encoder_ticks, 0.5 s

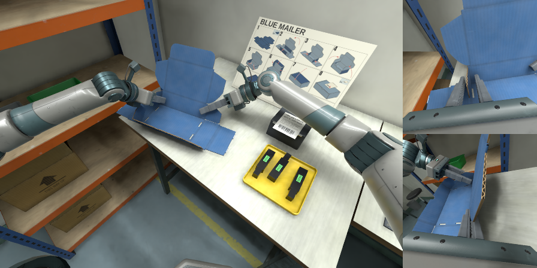R joints 65 21 -68 76 107 -56 -21, 690 88 32, -2 84 -55, 84 -28 -46, 2. L joints 56 55 -61 110 46 -56 37, 731 282 35, 70 -24 -67, -32 -95 0, 30. Torso joints 603. Base. Head 9 48. Camera 133 13 526, 66 10 -75, 15 -99 0
2788,2284,1278,2910,3266,1412,1809,2,2687,2677,1358,3298,2573,1415,2465,30,603,0,0,2048,2146,2596

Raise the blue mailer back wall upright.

2802,2315,1236,3018,3133,1489,1856,0,2753,2729,1365,3321,2715,1319,2406,30,604,0,0,2048,2146,2597
